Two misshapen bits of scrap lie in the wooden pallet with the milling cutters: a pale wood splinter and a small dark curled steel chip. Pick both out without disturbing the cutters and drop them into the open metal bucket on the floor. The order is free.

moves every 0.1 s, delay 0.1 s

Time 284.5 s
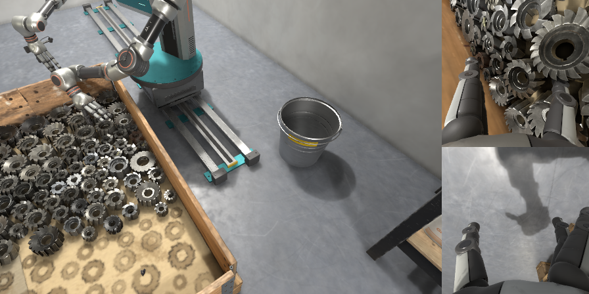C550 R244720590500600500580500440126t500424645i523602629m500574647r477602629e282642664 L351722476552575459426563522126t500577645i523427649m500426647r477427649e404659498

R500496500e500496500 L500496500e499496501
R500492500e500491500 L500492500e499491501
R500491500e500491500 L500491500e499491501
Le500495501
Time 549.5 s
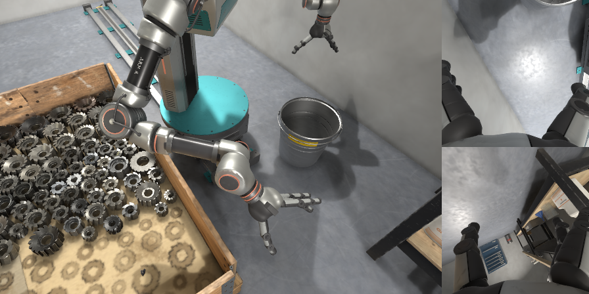C550 R536678324563570466572463559126t500425645i523602630m500574646r477602630e426633387 L607677546500600500401500483126t500602625i523398629m500398629r477400630e582582620

R403510466511518521500e485496509
R406501471511518517500e486494507
R411495479511517514500e487494506
R417492487510515512500e487493506
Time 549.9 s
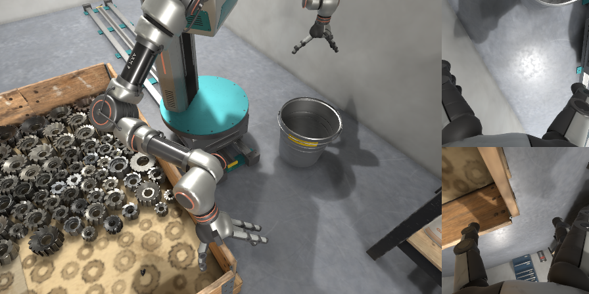C550 R489684310527591470594481529126t500425645i523602630m500574646r477602630e417631393 L607677546500600500401500483126t500602625i523398629m500398629r477400630e582582620

R424491493510513511500e488493505
R432489499510512509500e489493504
R439488504510511507500e489493504
R445488508510510506500e489492504
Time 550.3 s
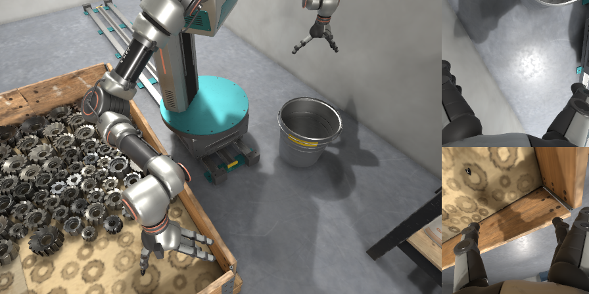C550 R456680308510598481599491509126t500425645i523602630m500574646r477602630e412628396 L607677546500600500401500483126t500602625i523398629m500398629r477400630e582582620

R452488510509508505500e490492504
R459489512509507504500e490492504
R466490512508506504500
R474492510506504503500
